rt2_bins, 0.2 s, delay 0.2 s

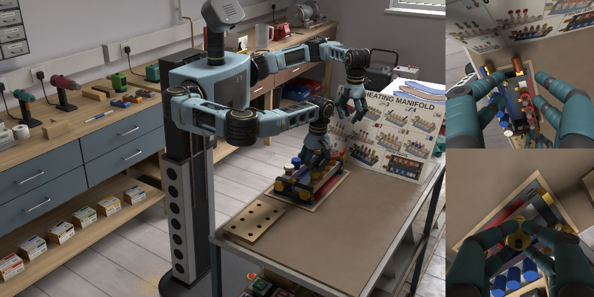R 452 23 133, -1 2 -100, -65 -76 -1, 3, tips 20 -9 129, 19 10 129, -19 12 130, -19 -14 130. L 463 282 230, 0 0 -100, 97 -26 0, 37, tips 19 27 131, 19 -27 131, -19 -26 131, -19 27 131. Base. Camera 996 -1211 889, -54 71 -46, 80 60 -2

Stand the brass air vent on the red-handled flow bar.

0 128 128 128 128 128 38 255 128 128 128 128 128 128 128 128 128 128 128 128 128 128 128 128 128 128 170 128 128 128 128 128 128 128 128 128 128 128 128 128 128 128
